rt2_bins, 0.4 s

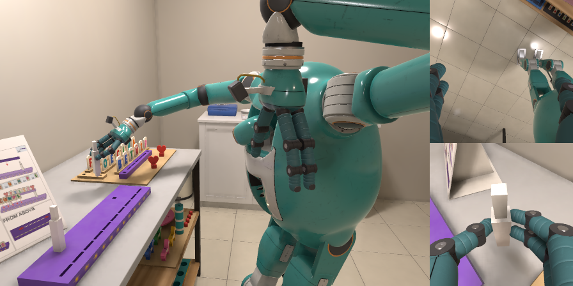R 589 -358 145, 76 36 -55, 43 -90 0, 15, tips 0 -16 145, 12 16 146, -12 16 146. L 272 354 325, 0 0 -100, 0 -100 0, 126, tips 0 75 145, 12 -74 147, -12 -74 147. Base. Camera 505 760 488, -29 -92 -27, -95 31 0

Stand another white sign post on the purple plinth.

0 110 168 132 129 128 185 253 128 128 128 128 128 128 128 128 128 128 128 128 128 128 128 0 128 128 128 128 128 128 128 128 128 128 128 128
